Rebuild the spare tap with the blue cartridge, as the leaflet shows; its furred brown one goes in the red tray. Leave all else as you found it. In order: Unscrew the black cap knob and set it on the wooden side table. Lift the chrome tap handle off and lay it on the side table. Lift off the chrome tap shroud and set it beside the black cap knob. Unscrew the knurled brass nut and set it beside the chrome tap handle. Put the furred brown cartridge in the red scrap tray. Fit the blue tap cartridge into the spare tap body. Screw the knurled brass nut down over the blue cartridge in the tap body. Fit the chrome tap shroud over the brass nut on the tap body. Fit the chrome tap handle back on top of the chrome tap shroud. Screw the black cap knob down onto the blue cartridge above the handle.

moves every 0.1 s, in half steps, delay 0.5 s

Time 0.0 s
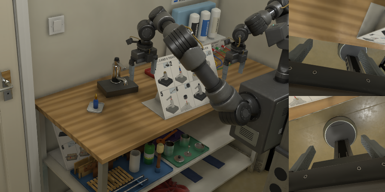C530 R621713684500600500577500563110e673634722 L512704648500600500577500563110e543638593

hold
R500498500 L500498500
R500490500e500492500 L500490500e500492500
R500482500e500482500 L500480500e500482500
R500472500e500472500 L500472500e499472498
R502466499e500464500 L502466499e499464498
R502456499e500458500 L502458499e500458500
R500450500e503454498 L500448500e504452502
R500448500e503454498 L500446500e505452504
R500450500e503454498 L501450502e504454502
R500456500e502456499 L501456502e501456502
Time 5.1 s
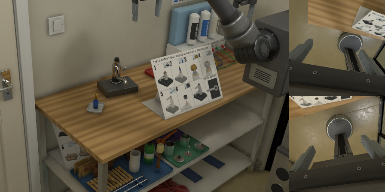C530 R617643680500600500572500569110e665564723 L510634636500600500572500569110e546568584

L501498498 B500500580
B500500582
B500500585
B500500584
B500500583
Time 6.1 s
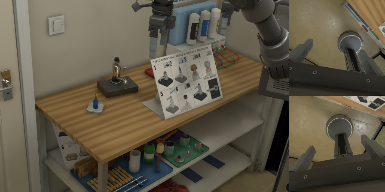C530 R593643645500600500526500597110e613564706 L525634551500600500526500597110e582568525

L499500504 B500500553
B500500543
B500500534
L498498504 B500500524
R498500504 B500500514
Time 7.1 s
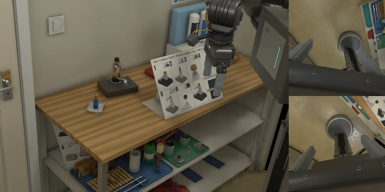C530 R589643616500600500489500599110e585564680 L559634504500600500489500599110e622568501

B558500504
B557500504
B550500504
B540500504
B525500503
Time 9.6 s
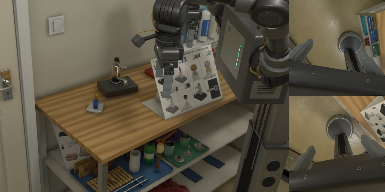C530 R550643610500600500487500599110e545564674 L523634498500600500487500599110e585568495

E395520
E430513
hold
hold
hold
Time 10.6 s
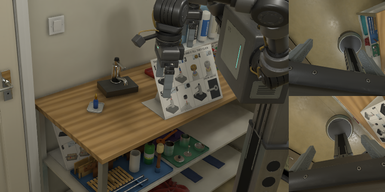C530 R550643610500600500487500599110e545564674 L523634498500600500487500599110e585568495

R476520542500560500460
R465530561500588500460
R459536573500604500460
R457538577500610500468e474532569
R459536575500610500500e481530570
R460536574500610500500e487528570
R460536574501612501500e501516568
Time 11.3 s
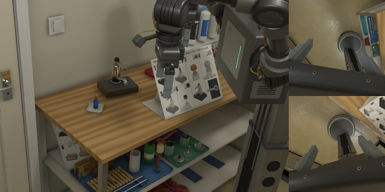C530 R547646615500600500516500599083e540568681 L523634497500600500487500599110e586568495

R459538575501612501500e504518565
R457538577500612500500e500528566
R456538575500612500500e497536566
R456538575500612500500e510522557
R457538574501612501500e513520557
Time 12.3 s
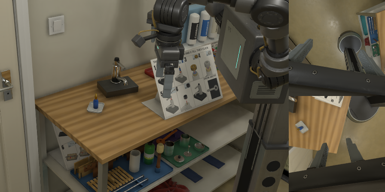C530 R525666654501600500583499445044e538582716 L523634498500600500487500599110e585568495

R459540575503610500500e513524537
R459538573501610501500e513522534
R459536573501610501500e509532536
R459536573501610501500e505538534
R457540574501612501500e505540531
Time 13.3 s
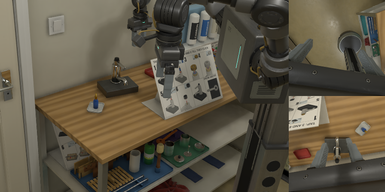C530 R503685693500600500415500448044e542601739 L523634498500600500487500599110e586568495

R457542574501612501500
R457542571501610501500
R459546570501610501500
R462548567500610500500
R468550556500602500500
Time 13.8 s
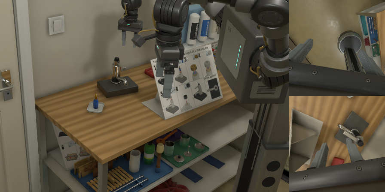C530 R492696712500600500410500544044e542611744 L523634498500600500487500599110e586568495

R475548540501584501500
R485530519501548501500
R496510507501518501500
hold
R501498499
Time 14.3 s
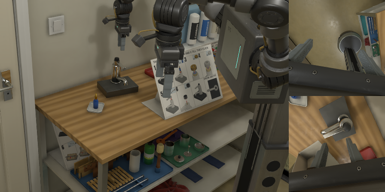C530 R482708731501600500488501599044e538622744 L523634498500600500487500599110e586568495

hold
hold
R499516501500516500500
R497532503500530500500
R496538504500538500500
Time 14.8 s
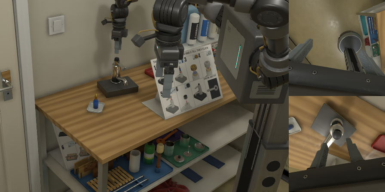C530 R480713735500600500519500598044e537625744 L523634498500600500487500599110e585568495

R494534503499538501500e493516496
R497528503499538501500
R500524500500538500500
R503520500500538500500
R501514499500536500500
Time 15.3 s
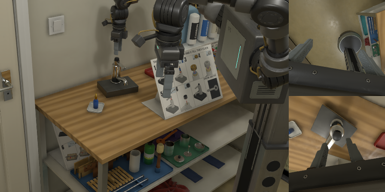C530 R479718735500600500532500595044e536629744 L523634498500600500487500599110e585568495

R501510501500522500500
R500506500
hold
R500500500500500500500
R500500500500500500460
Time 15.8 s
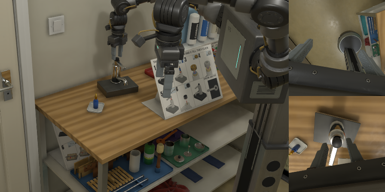C530 R479724735500600500562500578044e535633743 L523634498500600500487500599110e585568495

R500500500500500500460
R500500500500500500460
R500500500500500500469
hold
hold
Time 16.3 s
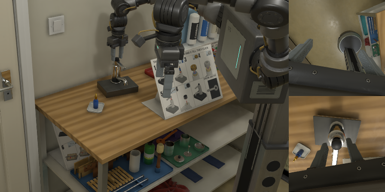C530 R479725736500600500567500574044e535633743 L523634498500600500487500599110e585568495

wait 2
R500500500500456500500
R500498500500412500500
R500498500500388500500
R500500500500388500500
R500500500500390500500e500498500
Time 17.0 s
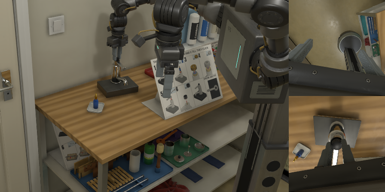C530 R479726735500600500566500575022e535633743 L523634498500600500487500599110e585568495

R501498501500390500500
R501498501500390500500e501502501
R501498501500388500500
R500498500500390500500e500500500
R500500500500388500500
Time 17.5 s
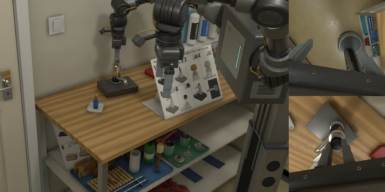C530 R479725735500600500483500599022e534632742 L523634498500600500487500599110e585568495

R500500500500390500500
R500498500500388500500e501500501
R501500501500390500500
R501500501499390501500e503502503
R501500501500388500500
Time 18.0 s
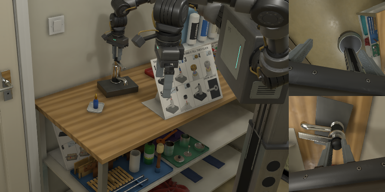C530 R479725735500600500408500540022e534631742 L523634498500600500487500599110e585568495

R500500500500388500500e501502501
R500500500500388500500
R500498500500390500500e501504501
R500500500500388500500
R500500500500388500500e501508504
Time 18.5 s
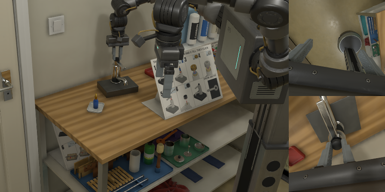C530 R479725735500600500416500445022e534631742 L523634498500600500487500599110e585568496

R500500500500388500500
R500500500499388499500
R500500500500390500500e500498500
R500498500500390500500e503504503
R500500500499388499500
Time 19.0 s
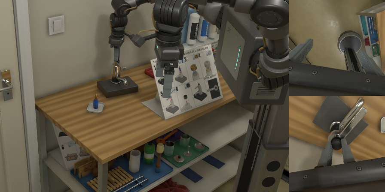C530 R479725735500600500501500400022e535632743 L523634498500600500487500599110e585568496

R500500500499390499500e500498500
R500500500500390500500
R500500500500396500500
R500500500500434500500
R500500500500474500500
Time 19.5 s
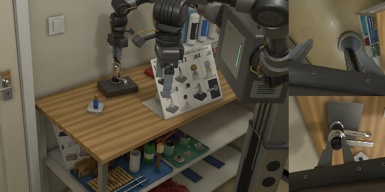C530 R479725735500600500585500447022e535631743 L523634498500600500487500599110e585568495

hold
hold
R500500500501500499511
hold
hold
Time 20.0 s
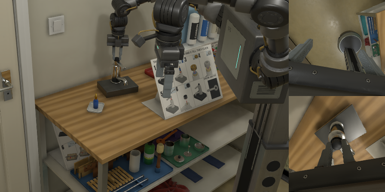C530 R479725735499600500599501514022e535630742 L523634498500600500487500599110e585568495

hold
R500498500500508500500
R503498500500546500500
R503500500500588500500
R500500500500610500500
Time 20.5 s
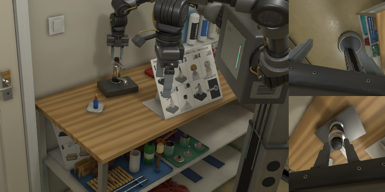C530 R479725735500600500599500514033e534630742 L523634498500600500487500599110e585568495

R500500500500616500500
R500500500500616500500
R500500500500614500500
R500500500500616500500
R500500500501614501500e503506503
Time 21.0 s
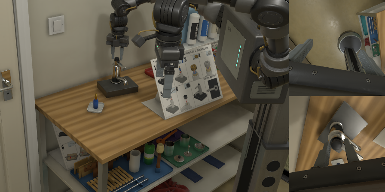C530 R479725735500600500593500463033e535632743 L523634498500600500487500599110e585568495

R500500500501614501500
R500500500500614500500e500498500
R501500499500616500500
R499498499500616500500e499496499
R501500501500614500500e500496497
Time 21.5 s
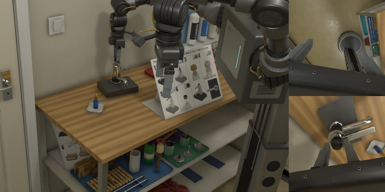C530 R479725735500600500516500401033e535636744 L523634498500600500487500599110e585568495

R500498500500614500500
R501500499500614500500e501500501
R500500500500614500500
R500500500500614500500e500498500
R500500500500616500500
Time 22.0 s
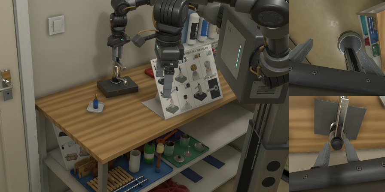C530 R479725736500600500423500436033e535636744 L523634498500600500487500599110e585568495

R500500500500616500500e499494499
R501500501500614500500
R500498500500614500500e500500500
R503500500500608500500e501498499
R499498499500570500500
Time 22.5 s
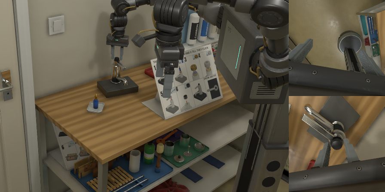C530 R479725735500600500405500533033e536636744 L523634498500600500487500599110e585568496

hold
hold
R500500500500500500467
hold
hold
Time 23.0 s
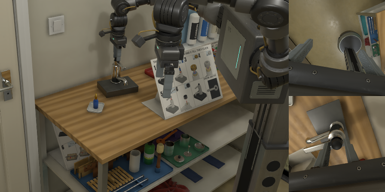C530 R479725735500600500468500595033e536636744 L523634498500600500487500599110e585568495

hold
R500500500500492500500
R500500500500454500500
R500498500500410500500
R500498500500388500500e499482499
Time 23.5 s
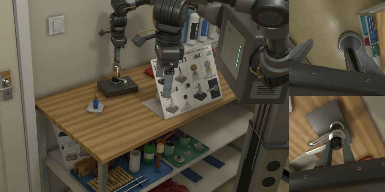C530 R479725735500600500470500595023e535636744 L523634498500600500487500599110e585568495

R500500500500386500500
R500500500500386500500
R500500500500384500500
R500498500500384500500
R500498500500384500500e501500501
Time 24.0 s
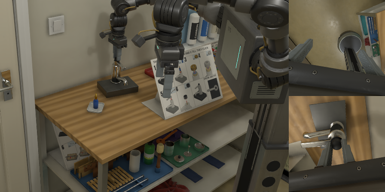C530 R479725735500600500425500567022e535634743 L523634498500600500487500599110e585568495

R500500500500382500500
R500500500500384500500
R500500500500384500500e500500500
R500500500500384500500
R500498500500386500500e501500501
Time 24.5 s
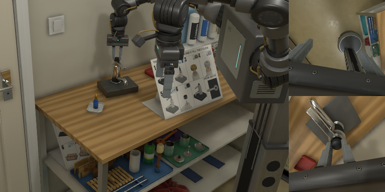C530 R479725735500600500405500470022e535631743 L523634498500600500487500599110e585568495

R500498500500384500500
R501500501500384500500e500502500
R501500501500382500500
R501500501500384500500e499502499
R500500500500384500500e499502499
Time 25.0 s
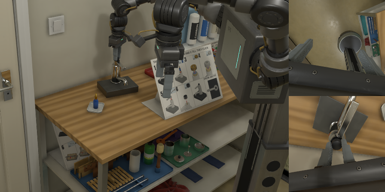C530 R479725735500600500478500402022e535631743 L523634498500600500487500599110e585568495

R500498500500384500500
R500498500500384500500
R500500500500384500500
R501500501500390500500
R501500501500430500500
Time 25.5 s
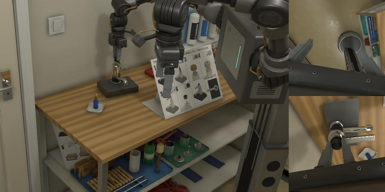C530 R479725735500600500574500432022e535631743 L523634498500600500487500599110e585568495

R501500501500472500500
hold
hold
R500500500500500500511
hold
